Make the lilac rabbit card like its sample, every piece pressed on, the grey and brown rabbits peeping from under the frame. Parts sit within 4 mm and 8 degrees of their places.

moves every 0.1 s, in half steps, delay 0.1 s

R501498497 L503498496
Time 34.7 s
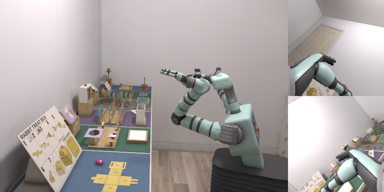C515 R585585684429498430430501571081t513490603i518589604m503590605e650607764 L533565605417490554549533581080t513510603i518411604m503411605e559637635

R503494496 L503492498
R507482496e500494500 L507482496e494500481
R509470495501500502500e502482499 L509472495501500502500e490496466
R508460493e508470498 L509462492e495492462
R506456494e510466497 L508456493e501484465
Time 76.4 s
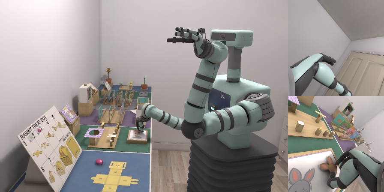C515 R500673663499600502460498591013t514520591i515555592m505537561e579656652 L522511462401491488485533593080t513510603i518411604m503411605e550597491

R502502499
R502506499
R502506499
R502504499
R502502499
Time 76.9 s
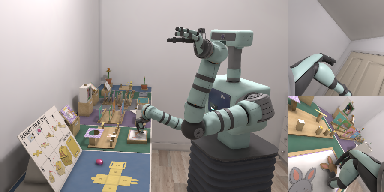C515 R500675663499600502460498591014t514520591i515556592m505537561e580656652 L522511462401491488485533593080t513510603i518411604m503411605e550597491

R503504501
hold
hold
hold
Rm499498503
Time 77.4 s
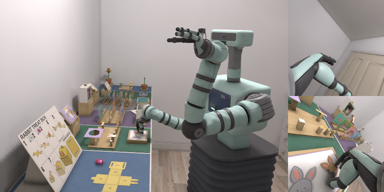C515 R500675663499600502460498591014t514520591i515555591m505537561e580656652 L522511462401491488485533593080t513510603i518411604m503411605e550597491

Rm499502508
hold
Rm500502507
Ri500500499m500500505
Rm500499505
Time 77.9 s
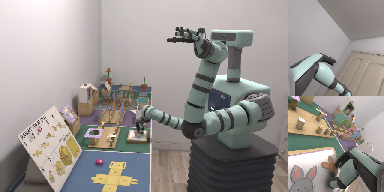C515 R500676663499600502460498591014t514520591i515556592m505537571e580656653 L522511462401491488485533593080t513510603i518411604m503411605e550597491

Rm500499504
Ri500499500m500499505
hold
hold
hold
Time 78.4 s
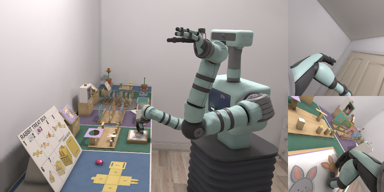C515 R500676663499600502460498591014t514520591i515556592m505536577e580656653 L522511462401491488485533593080t513510603i518411604m503411605e550597491

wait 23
Rm500498503
Rm500500505
Rm500501505
Rm500502505
Rm500501505
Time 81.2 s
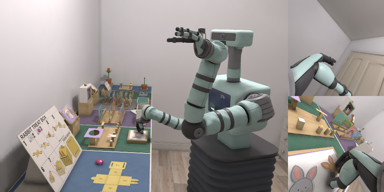C515 R500676663499600502460498591013t514520591i515556592m505536582e580656653 L522511462401491488485533593080t513510603i518411604m503411605e550597491

Rm500501505
Rm500501504
hold
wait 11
Rm499501504
hold
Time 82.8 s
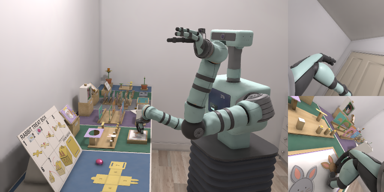C515 R500676663499600502460498591014t514520591i515556592m505537589e580656653 L522511462401491488485533593080t513510603i518411604m503411605e550597491

Rm500501504
Rm500502504
Rm500502504
Rm501503505
hold
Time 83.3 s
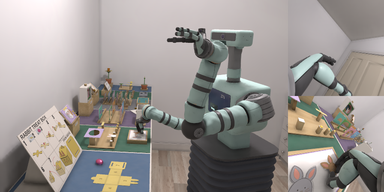C515 R500675663499600502460498592015t515520591i515556592m504538594e580656652 L523511462401490488485533593080t513510603i518411604m503411605e550597491

Rm500504505
Rm499505505
R499502498m499506505
Rm498507506
Rm498508506
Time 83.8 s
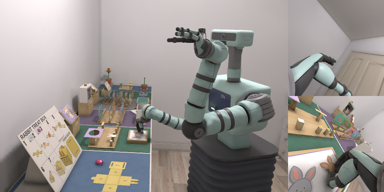C515 R500675663499600502460498592016t515520591i515556592m504539596e580656652 L523511462401491488485533593080t513510603i518411604m503411605e550597491

hold
hold
hold
hold
hold
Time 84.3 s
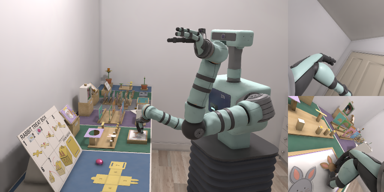C515 R500675663499600502460498592015t514520591i515556592m503540597e580656652 L523511462401490488485533593080t513510603i518411604m503411605e550597491

hold
R502504499
R502506499
hold
hold
Rm500501502
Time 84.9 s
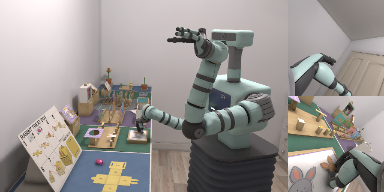C515 R500675663499600502460498592015t514520591i515556592m503540597e580656652 L523511462401490488485533593080t513510603i518411604m503411605e550597491

Ri500499500m500499500
Rt500499500i500501500m500500501
Rt500498500i500502500m500500501
Rt500497500i500503500m500500501
Rt499497500i499504500m500499499
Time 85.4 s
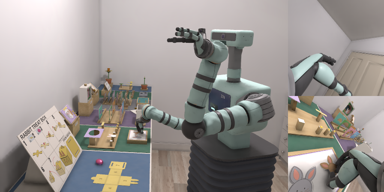C515 R500675663499600502460498592017t515519591i515557592m504539596e580656652 L523511462401491488485533593080t513510603i518411604m503411605e550597491

Rt498492500i498509500m502495482
Rt498494500m502498472
Rt499497500i499505500m501500472
Rm500500487
Rm499500494
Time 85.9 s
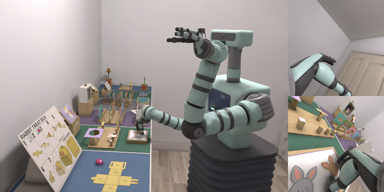C515 R500676663499600502460498591026t513512591i513566592m506536566e580656653 L522511462401491488485533593080t513510603i518411604m503411605e550597491

Rt500500499m500500498
Rm500501498
Rm500501499
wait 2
R496478497500496500500t501504501i501495500
R484462493500490500500
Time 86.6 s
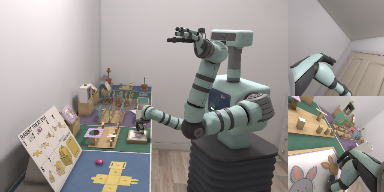C515 R500676663499600502459498591026t513513590i513566592m505537563e579656652 L522511462401491488485533593080t513510603i518411604m503411605e550597491

R465468483500480500500t501503500i501495499e463490512
R450480476500472500500t500502500i500495500e458482528
R442484475500468500500t500502500e455478530
R440486474500466500500t500502500e454476528
R441486473498466501500t500503500i500499500e455474526
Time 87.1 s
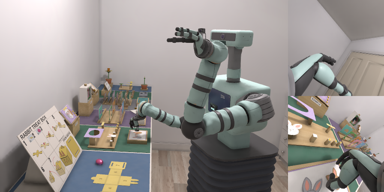C515 R487669658500600502439498579018t514517591i514558592m505537563e568652658 L522511462401491488485533593080t513510603i518411604m503411605e550597491

R441486473498466501500t500500499i500498499e455472523
R440486472498466501500t501503499i501496498m500500498e453468522
R440486472498466501500t501500500i500499500m500500499
R441484473498466501500t500503500i500498500
R441484473498466501500t500501500i500502501m500500501
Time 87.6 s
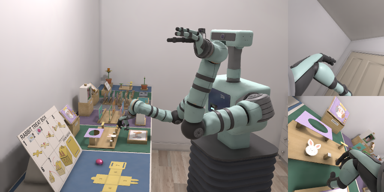C515 R470666650500600501417499556014t514520590i514556591m505537561e555643663 L522511462401491488485533593080t513510603i518411604m503411605e550597491

R440486472498466501500t500501500i500502500
R439486473498466501500
R440484472498466501500
R441484473499466503500
R441486473499466503500
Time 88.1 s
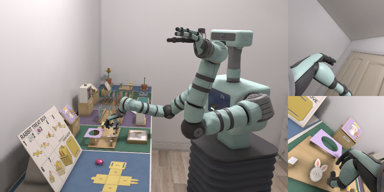C515 R454664643501600500405500530014t514521590i514558591m505536562e545636662 L522511462401491488485533593080t513510603i518411604m503411605e550597491

R443488472500466500500
R459502480500474500500
R474516487499484503500
R489512492
R501502497
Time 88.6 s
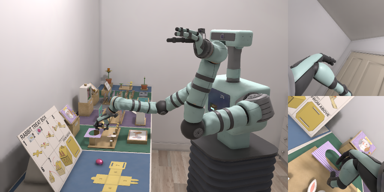C515 R441665638500600500400500504014t514521590i514558591m505537562e535629658 L522511462401491488485533593080t513510603i518411604m503411605e550597491

hold
R503496501500500500500
hold
R502498499
R503508498
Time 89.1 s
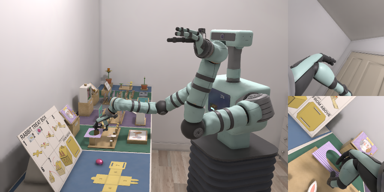C515 R441665638500600500400500504014t514521590i514558591m505537562e535629658 L522511462401491488485533593080t513510603i518411604m503411605e550597491

R503516498
R503512498
R502506499
hold
hold
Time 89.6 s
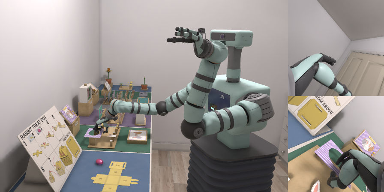C515 R441669638500600500400500504014t514521590i514558591m505537562e535630657 L522511462401491488485533593080t513510603i518411604m503411605e550597491

R503496498
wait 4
R503494498
hold
hold
hold
Rt500505500i500495500
hold
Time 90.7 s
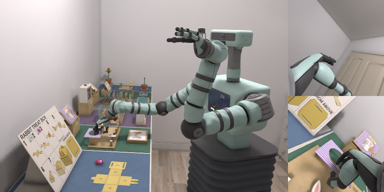C515 R441669637500600500400500504014t514521590i514558591m505537562e535630657 L522511462401491488485533593080t513510603i518411604m503411605e550597491

hold
Ri500495500
Ri500495500
Rt500501500
Rt500502500i500495500
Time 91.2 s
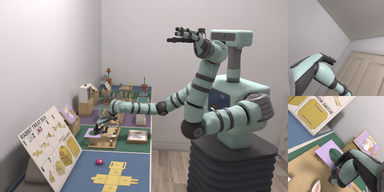C515 R441669637500600500400500504004t514527590i515550592m505536562e535630657 L522511462401491488485533593080t513510603i518411604m503411605e550597491

Rt500503500i500500499
Rt500499499i500499499
Rt501501499i501497498m500500499
Rt501501499i501495498m500500497
Rt501502499
Rt500503499m500500497
Rm500500497
hold
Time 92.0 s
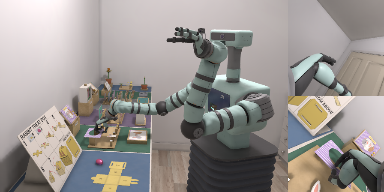C515 R441669637500600500400500504004t515527590i515549591m505537559e535630657 L522511462401491488485533593080t513510603i518411604m503411605e550597491

Rm500500497
hold
hold
R504494500m500501498
R504490500
R502486499
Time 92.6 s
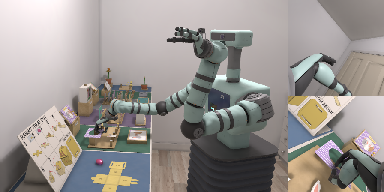C515 R441668637500600500400500504004t514527590i515549591m505537555e535630657 L522511462401491488485533593080t513510603i518411604m503411605e550597491

R502484499
R502482499
R502484499
hold
hold
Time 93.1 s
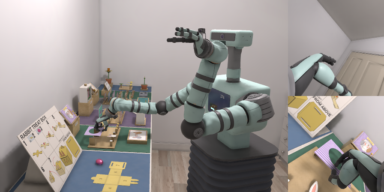C515 R441665637500600500400500504004t514527590i515549591m505538554e535630658 L522511462401491488485533593080t513510603i518411604m503411605e550597491

hold
R525498504
R550500511
R572500517500502500500
R587502520
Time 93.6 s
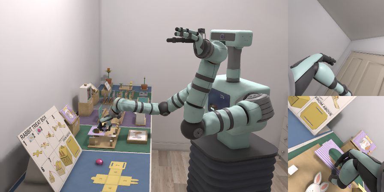C515 R450666640500600500400500505004t514527590i515549591m505538554e543634664 L522511462401491488485533593080t513510603i518411604m503411605e550597491

R592504521
R593504523
R595504522499502498500
R594504520
R592504521
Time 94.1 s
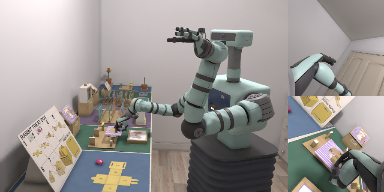C515 R476668646499600500400499506004t514527590i515549591m505538554e565639676 L522511462401490488485533593080t513510603i518411604m503411605e550597491

R593504523502502499500
R595504522
R592506521499502498500
R588508522
R577512519
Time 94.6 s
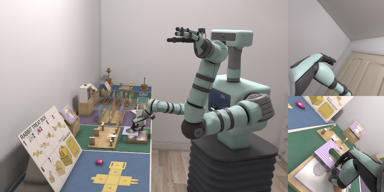C515 R498669651500600500400500507004t514527590i515549591m505538554e585638683 L522511462401490488485533593080t513510603i518411604m503411605e550597491

R549522509
R520528503
R505518502
R502504499
hold
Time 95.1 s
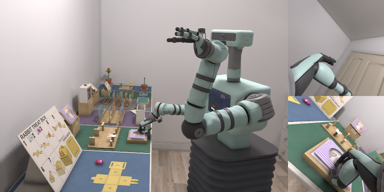C515 R507675653500600500400500507004t514527590i515549591m505538554e597637684 L522511462401491488485533593080t513510603i518411604m503411605e550597491

hold
R502498499
R502502499
R502504499
R502502499
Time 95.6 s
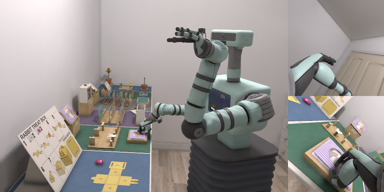C515 R507676653500600500400500507004t514527590i515549591m505538554e597638683 L522511462401491488485533593080t513510603i518411604m503411605e550597491

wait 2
Rt500502499i500498499
Rt500501500i500499500
Rt500499500i500501500
Rt500498500i500502500
Rt500497500i500503500
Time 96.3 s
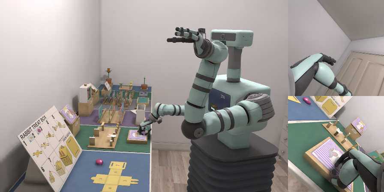C515 R507676653500600500400500507004t514527590i515549592m505538554e597638683 L522511462401491488485533593080t513510603i518411604m503411605e550597491

Rt500496500i500504500
Rt500496500i499506500m500499503
Rt500498500m500499506
Rm500499506
Rm500500505
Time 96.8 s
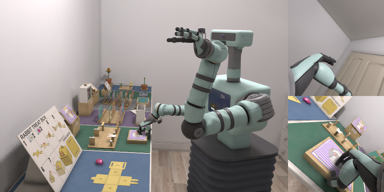C515 R507676653500600500400500507012t514522590i514556592m505536558e597638683 L522511462401491488485533593080t513510603i518411604m503411605e550597491

hold
R502494499m500500502
R502488499
R502482499
R503484501
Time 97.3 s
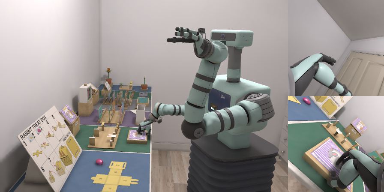C515 R507675653500600500400500507012t514522590i514557592m505536562e597637684 L522511462401491488485533593080t513510603i518411604m503411605e550597491

hold
hold
R502496499
hold
R497496490t500505500i500495500
R488496479
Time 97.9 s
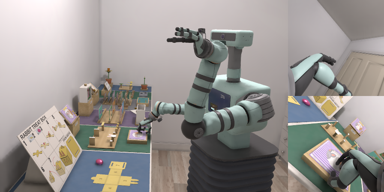C515 R506673653500600500400500507011t514523590i514556592m505536562e596637684 L522511462401491488485533593080t513510603i518411604m503411605e550597491

R483498473i501495500
R478496469i501495500
R480496468i500495500
R481496470t500501500i500495500
R481496470t500502500i500495500
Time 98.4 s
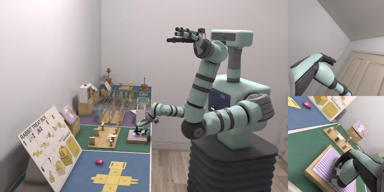C515 R500674645500600500400500507002t514528590i515548592m505536562e588642679 L522511462401491488485533593080t513510603i518411604m503411605e550597491

R481496470t501503500i501495499
R485502474t500504500i500495499
R492508486t500504500
R499510494t500504500i500498500
R502510499t500504500
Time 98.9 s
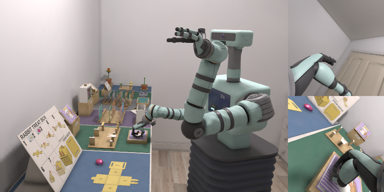C515 R497675639500600500400500507000t514532591i516543591m505536562e583644676 L522511462401491488485533593080t513510603i518411604m503411605e550597491

R503506501t500504500
Rt500502500
R503506501t501505497i501494497m500500499
Rt502511493i503488493m500500497
Rt503515490i504485489
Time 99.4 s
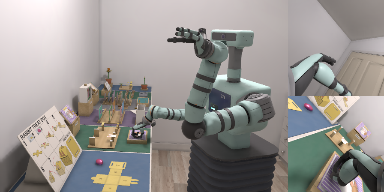C515 R496676639500600500400500507000t515534590i516542591m505536561e583644675 L523511462401491488485533593080t513510603i518411604m503411605e550597491

R503494501t502513491i503488491
R501474502t501504497i501498497m500500501
R480462514t500493500i499510500m500500502
R449468531t500489502i498514501
R426476544m500500502
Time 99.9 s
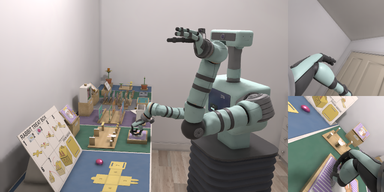C515 R491670643500600500400500507001t515530590i516549591m505536561e577642677 L523511462401490488485533593080t513510603i518411604m503411605e550597491

R418480551500498500500t500493501
R418482551
R418482551t500499499
R420482550501498502500
R420482550
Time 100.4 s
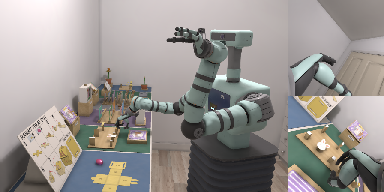C515 R468667657501600500400501506011t515523591i514556592m505536562e560634678 L522511463401491488485533593080t513510603i518411604m503411605e550597491

R417482549
R419482548
R420482550502498503500
R420484550
R433494540
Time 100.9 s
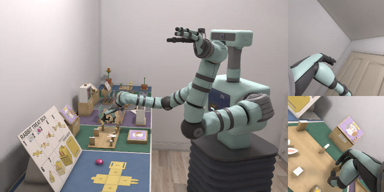C515 R444663671501600499400501504011t515523590i514556592m505536562e541624672 L522511463401491488485533593080t513510603i518411604m503411605e550597491

R459510525
R482514513
R495506503
hold
hold
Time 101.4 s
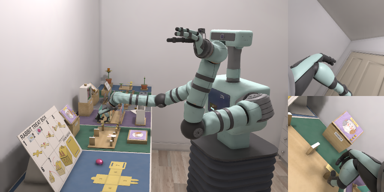C515 R438665675500600500400500504011t515523590i514556592m505536562e534620668 L522511463401491488485533593080t513510603i518411604m503411605e550597491

R503496498500498500500
hold
hold
R502506499
R502514499
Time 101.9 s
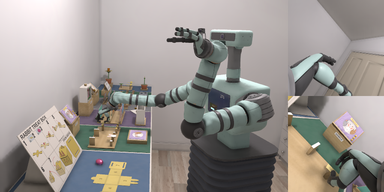C515 R438666675500600500400500504011t515523590i514556592m505536562e534620667 L522511462401491488485533593080t513510603i518411604m503411605e550597491

R503512498
R503506498
hold
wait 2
Rt500505500i501495500
hold
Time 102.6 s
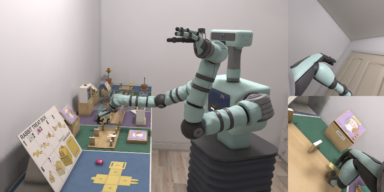C515 R438669675500600500400500504010t515523590i514556592m505536562e534621666 L522511462401491488485533593080t513510603i518411604m503411605e550597491

Ri500495500
Ri500495500
hold
Rt500497500i500499500
Rt500498499i500500499m500500499
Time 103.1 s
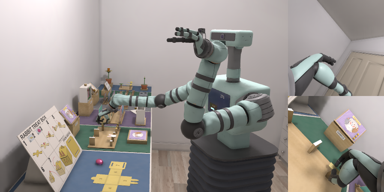C515 R438669675500600500400500504003t515528591i515549592m505536562e534621666 L522511462401491488485533593080t513510603i518411604m503411605e550597491

Rt500500499i500498499m500500498
hold
Rm500500498
hold
hold
Rm500500499
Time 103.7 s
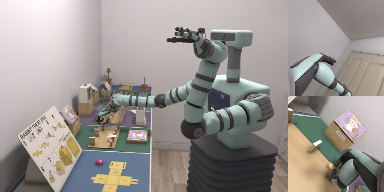C515 R438669675500600500400500504003t515527590i515549592m506536559e534621666 L522511462401491488485533593080t513510603i518411604m503411605e550597491

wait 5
R503494498
R503492498
R503488498
R504486500t500501500i500498499
R502482499
R502480499
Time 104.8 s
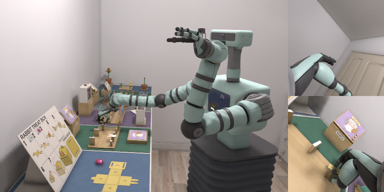C515 R438667675500600500400500504003t514527590i515548591m506536559e534621667 L522511462401491488485533593080t513510603i518411604m503411605e550597491

R503486498t500502500
hold
hold
R527498487500502500500
R553500472500504500500
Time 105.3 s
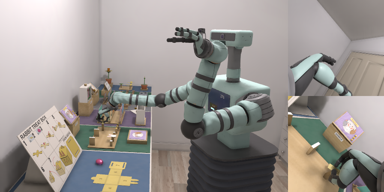C515 R438666675500600500400500504003t514527591i515548591m506536559e536622669 L522511462401491488485533593080t513510603i518411604m503411605e550597491

R576502464500504500500
R593504457500506500500
R597504452500506500500
R598504449499506498500
R596506450499506498500
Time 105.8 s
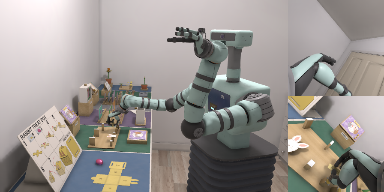C515 R461667664499600501400499509003t514527591i515548591m506536559e558633678 L523511463401490488485533593080t513510603i518411604m503411605e550597491

R597506452499506498500
R595508453499506498500
R587512458499506498500
R556522473
R524530486
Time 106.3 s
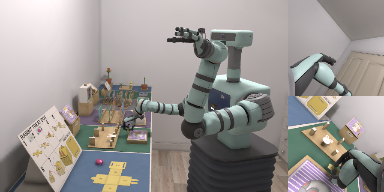C515 R485671652500600501401499515003t514527591i515548591m506536559e575640679 L523511462401490488485533593080t513510603i518411604m503411605e550597491

R509520495
hold
hold
hold
R504498500
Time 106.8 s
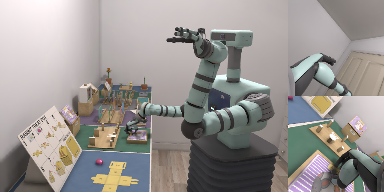C515 R486675651500600500401500515003t514527591i515548591m506536559e576640679 L522511462401491488485533593080t513510603i518411604m503411605e550597491

R502502499
R502504499
R502502499
Ri500498500
hold
